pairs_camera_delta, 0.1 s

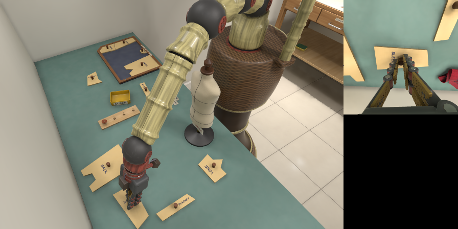R -144 308 819, -17 75 63, 63 58 -52, 12. Base. Camera 852, -1 -66 -75

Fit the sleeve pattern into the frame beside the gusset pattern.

position x=+0 y=-10 z=-8 grip=-5 | base forward=+0 left=+0 turn_left=+0.0
